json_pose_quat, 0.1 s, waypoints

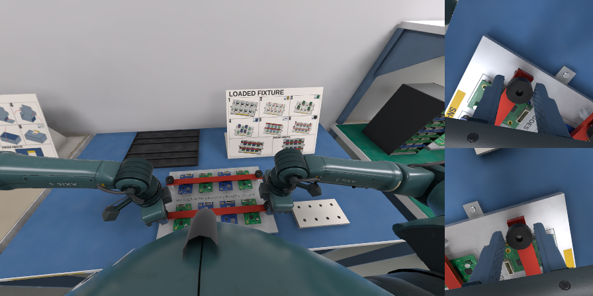R 297 -178 65, 1 0 -100, -100 8 -1, 36. L 303 159 62, -1 1 -100, 95 30 -1, 36. Base. Camera 110 -8 536, 70 -7 -72, -10 -99 0
{"right": {"position": [0.297, -0.178, 0.065], "rotation": [0.003, -0.676, 0.736, -0.002], "gripper": 0.036}, "left": {"position": [0.303, 0.159, 0.062], "rotation": [0.006, -0.590, -0.807, 0.000], "gripper": 0.036}, "base": [0.000, 0.000, 0.000]}

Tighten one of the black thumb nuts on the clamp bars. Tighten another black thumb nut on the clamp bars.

{"right": {"position": [0.297, -0.178, 0.066], "rotation": [0.003, -0.830, 0.558, -0.002]}, "left": {"position": [0.303, 0.158, 0.063], "rotation": [0.006, -0.381, -0.924, 0.001]}}
